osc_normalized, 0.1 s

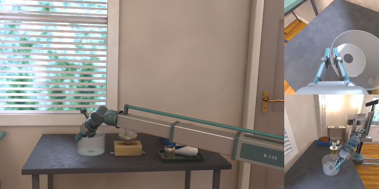R 954 -620 88, 46 -59 -66, -80 -60 -1, 7. Base. Camera 873 1011 561, -14 -98 -15, -99 14 3

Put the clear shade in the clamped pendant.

[-0.001, -0.001, 0.021, 0.000, 0.000, 0.000, 0.99, 0.000, 0.000, 0.000]
